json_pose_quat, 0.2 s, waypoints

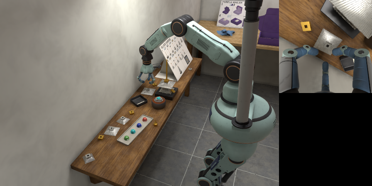R 582 -175 75, 1 0 -100, -13 99 0, 40, tips 0 -29 132, 24 14 132, -24 14 132. Base. Camera -73 1186 961, 40 -74 -54, -90 -44 -5
{"arm": {"position": [0.582, -0.175, 0.075], "rotation": [0.004, -0.063, 0.998, 0.001], "gripper": 0.040, "thumb": [0.000, -0.029, 0.132], "index": [0.024, 0.014, 0.132], "middle": [-0.024, 0.014, 0.132]}, "base": [0.000, 0.000, 0.000]}

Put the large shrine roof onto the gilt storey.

{"arm": {"position": [0.581, -0.176, 0.070], "gripper": 0.041, "index": [0.025, 0.014, 0.132], "middle": [-0.025, 0.014, 0.132]}}
